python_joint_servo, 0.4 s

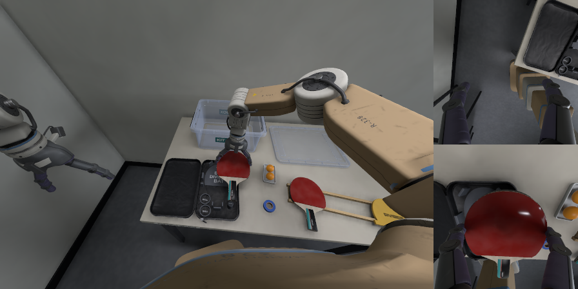R joints 91 11 -120 64 -64 18 -104, 447 -192 902, -9 4 -99, -34 -94 -1, 126, tips 0 -78 144, 0 77 145. L joints 128 37 -127 110 -68 23 -113, 380 303 1081, 0 0 -100, 0 -100 0, 126, tips 0 75 146, 0 -74 147. Torso joints 588. Base. Head -15 48. Camera 95 -16 1456, 64 -17 -74, -26 -97 0
right.servo_j([1.583, 0.197, -2.094, 1.115, -1.111, 0.323, -1.823])
right.gripper.move(0.126)
right.move_thumb(0.000, -0.078, 0.144)
right.move_index(0.000, 0.077, 0.145)
left.servo_j([2.241, 0.644, -2.221, 1.914, -1.194, 0.408, -1.964])
left.gripper.move(0.126)
left.move_thumb(0.000, 0.075, 0.146)
left.move_index(0.000, -0.074, 0.147)
torso.move(0.588)
base.move(0.000, 0.000, 0.000)
head.move(-0.260, 0.836)

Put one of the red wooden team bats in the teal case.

right.servo_j([1.584, 0.205, -2.093, 1.120, -1.110, 0.323, -1.826])
right.gripper.move(0.123)
right.move_thumb(0.000, -0.043, 0.152)
right.move_index(0.000, 0.024, 0.152)
left.servo_j([2.241, 0.637, -2.217, 1.916, -1.195, 0.410, -1.955])
base.move(0.013, 0.045, 0.025)
